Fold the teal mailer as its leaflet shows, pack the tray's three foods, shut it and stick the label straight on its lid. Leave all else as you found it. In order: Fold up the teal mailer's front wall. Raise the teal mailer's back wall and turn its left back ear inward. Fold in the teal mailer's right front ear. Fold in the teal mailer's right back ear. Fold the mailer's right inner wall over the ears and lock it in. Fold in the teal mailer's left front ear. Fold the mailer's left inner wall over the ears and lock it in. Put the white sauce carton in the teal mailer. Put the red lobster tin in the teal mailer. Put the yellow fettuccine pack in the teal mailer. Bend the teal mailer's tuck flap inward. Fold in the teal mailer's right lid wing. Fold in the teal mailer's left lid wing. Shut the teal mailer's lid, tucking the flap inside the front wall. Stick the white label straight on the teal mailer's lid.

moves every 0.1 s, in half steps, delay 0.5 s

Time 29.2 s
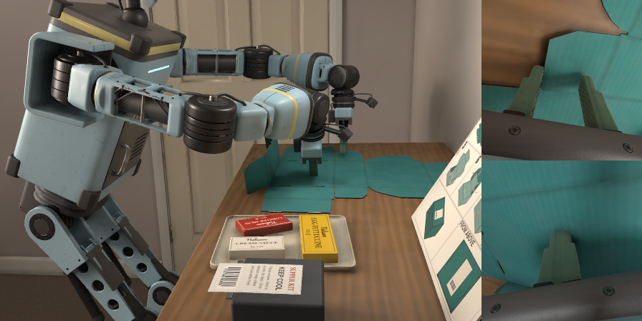C515 R539597564508590542486543411000e480545486 L568592607497599486483486403042e509530662

L512524549494500501500
L511540547494500501500
L508546526
L504538502
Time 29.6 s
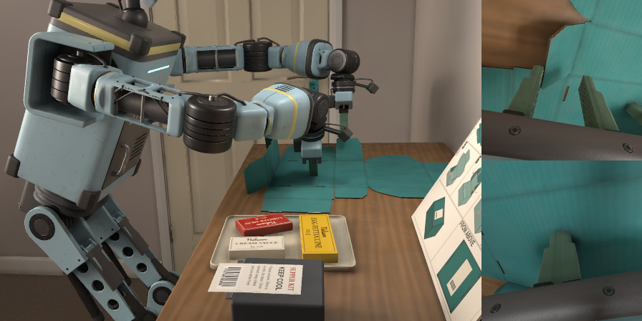C515 R539597564508590542486543411000e480545486 L566580600496598481483481403041e510524660

L499516482
L496496465502500499500
L496482454512500497500e508476458
L493480444521500497500
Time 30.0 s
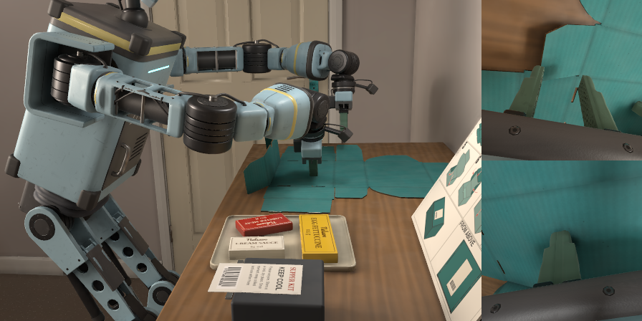C515 R539597564508590542486543411000e480545486 L568584607496597477483477404041e509527666

L492486438528502496500
L491494445532500495500
L496496465521500497500
hold
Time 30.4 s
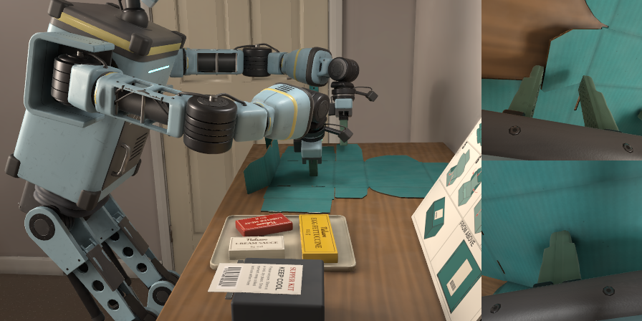C515 R539597564508590542486543411000e481545486 L567587605496597477483477404042e509529664

hold
hold
hold
R500536500499502503500 L506502506500500500460
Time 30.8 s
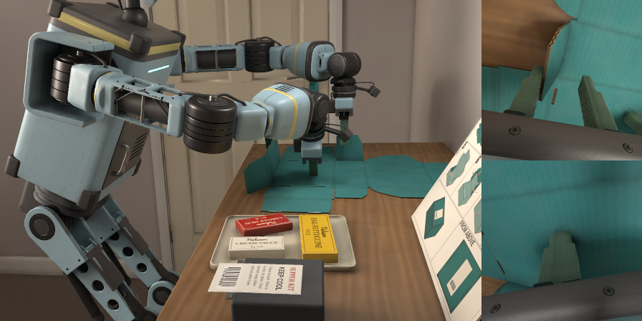C515 R539597564508590542486543411000e480545486 L565584593499600497482497402041e511523649

R502542499498504504500 L509504511
R502544499 L511504515
L512504514
hold
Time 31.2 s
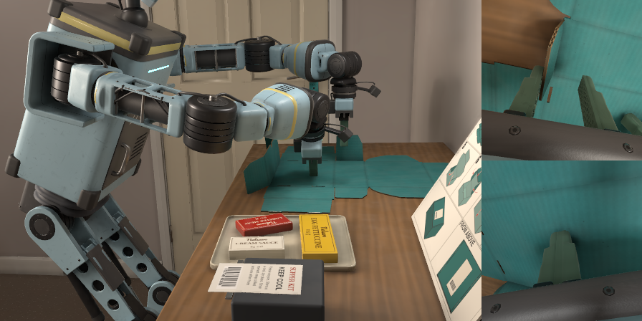C515 R539597564508590542486543411000e480545486 L565583592500600500482500402041e511523646

L509504504
hold
hold
L491500508498500489505
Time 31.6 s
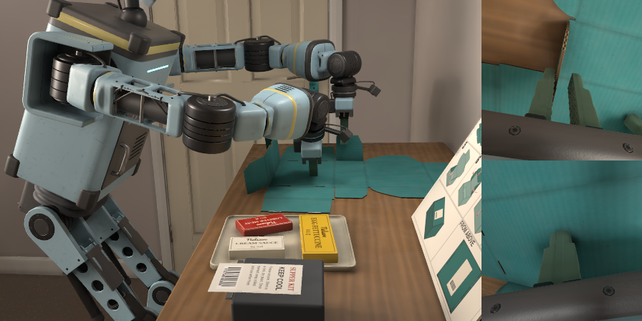C515 R539597564508590543485543411000e480545486 L565583594500600500482500402010e511523647

L472496512497500479500
R502544499497502502500 L457500513498500476500e488476583
L450506513499500478505
L447516512499500478500
L451526512499500478500
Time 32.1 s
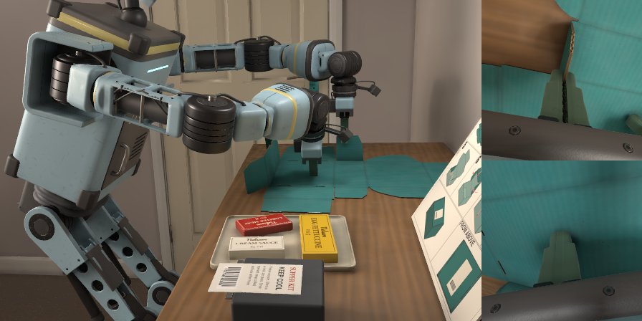C515 R539597564508590543485543411000e480545486 L566583594500600499482499402002e511523648

L456538512499500478500
L460548511497502479500
L471554510499502482500
L481554507499500487500
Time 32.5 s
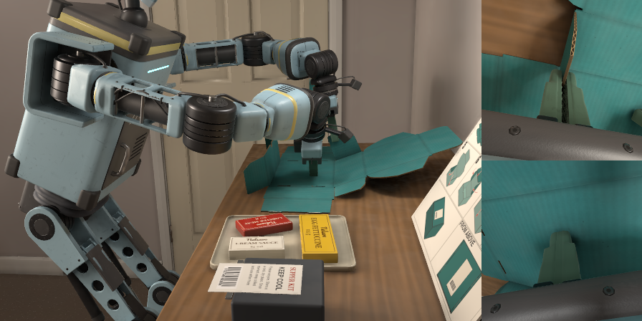C515 R539597564508590543484544411000e480545486 L558582596520598496482499402003e509519664

L491552505500500493500e500518500
L499548503
L504540502504500507500
L508532502504500511500
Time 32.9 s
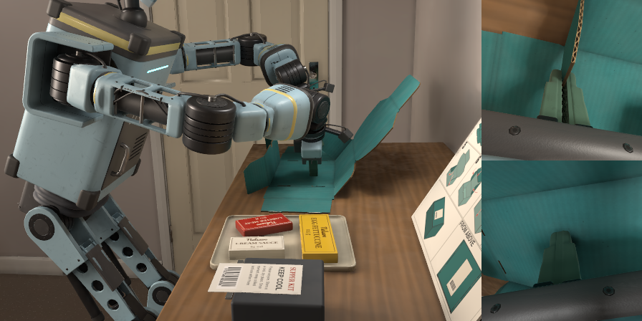C515 R539597564508590543485544411000e480545486 L548586598538592492482499402003e506521674

L510528501504500511500
hold
hold
L509506499500500500500
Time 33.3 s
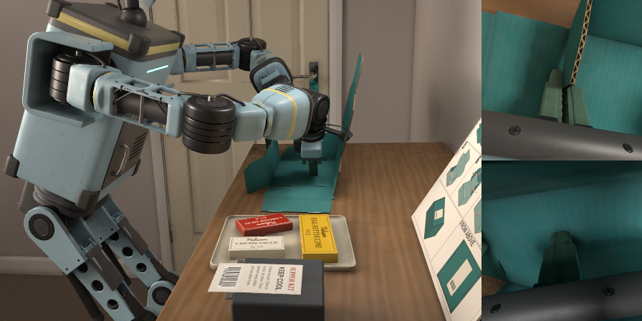C515 R539597564508590543485544411000e480545486 L544594598545589490482499402003e505524676

hold
L509506499500500500500
hold
L506504499
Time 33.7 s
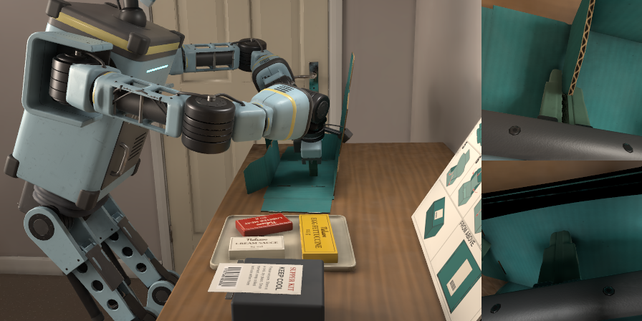C515 R539597564509590543485544411000e480545486 L544595598541591492482499402003e506525675

hold
hold
hold
hold
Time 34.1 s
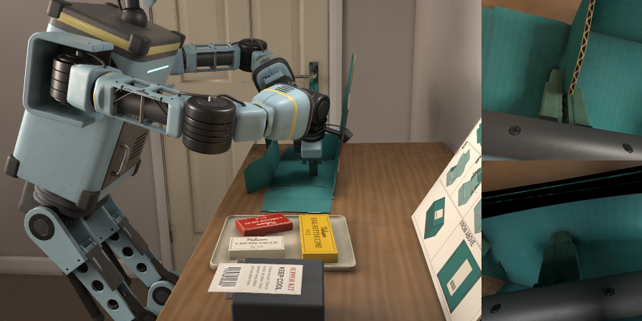C515 R539597564508590543484544411000e480545486 L544595599541591492482499402003e506525675

L504504500500500500538
hold
hold
hold
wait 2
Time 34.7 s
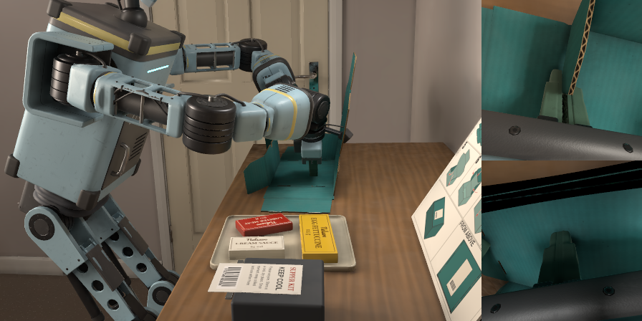C515 R539597564508590543484544411000e480545486 L544595599541591492482499402003e506525675

L514494504500500507500
L531468510498502520500
L546442515496502530500
L548424516496502533500
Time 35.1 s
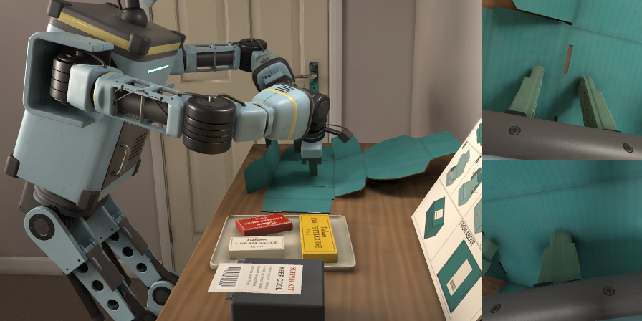C515 R539597564508590543484544411000e480545486 L544595598541591492482499402041e506525675

L547414514493502532500
L546412515493502532500
L537430511494504526500
L521468504496502514500
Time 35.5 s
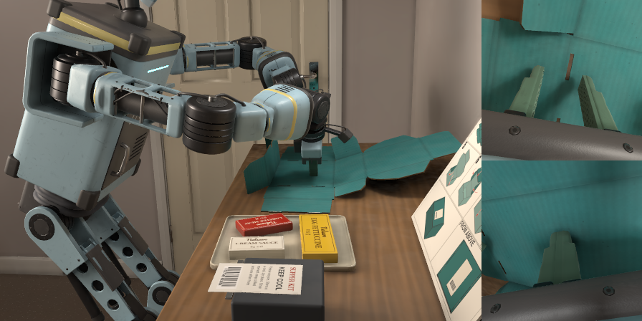C515 R539597564508590543484544411000e480545486 L548590600532594490481496402041e505523676

L510496501
L505504501501500502500
hold
hold
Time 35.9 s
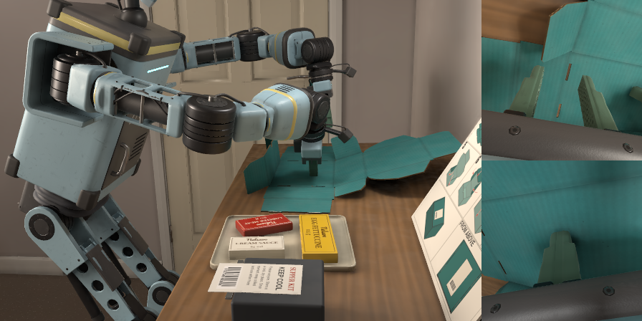C515 R539597564508590543484544411000e480545486 L557571603510598485481487403041e506517674

hold
hold
L509508499e501496497
Le501496497
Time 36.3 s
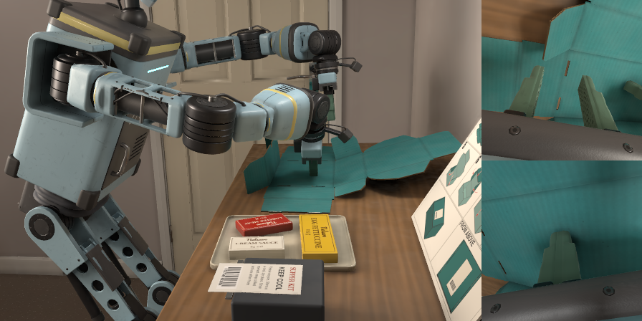C515 R539597564508590543484544411000e480545486 L558568604506599485481486403041e506516672

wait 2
L528524525489500502500
L549546548481502504500
L546566547484502505500
L529570522
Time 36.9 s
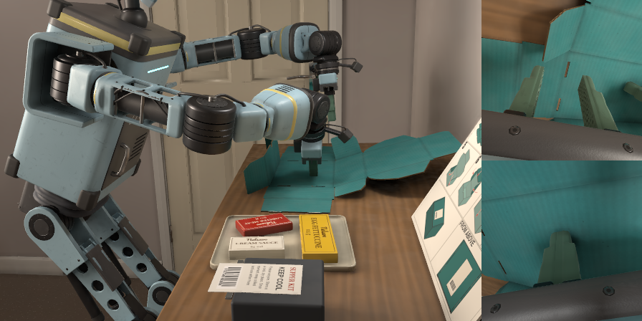C515 R539597564508590543484544411000e480545486 L558568603506599485481486403041e507515671

L512568497e501526495
L503558482
L495532468
L490508459
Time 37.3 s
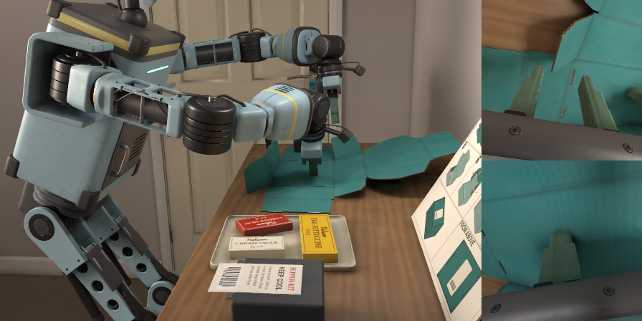C515 R539597564508590543484544411000e480545486 L563573608505597478480479404041e506519674

L488488451511498498500
L487482450521498497500
L486484444529498495500
L490494446534496494500e513468419
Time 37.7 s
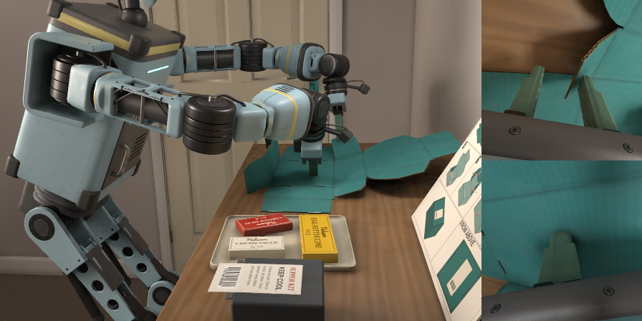C515 R539597564508590543484544411000e480545486 L566586609504597475480476405041e506526674

L496498465523498496500
hold
hold
hold
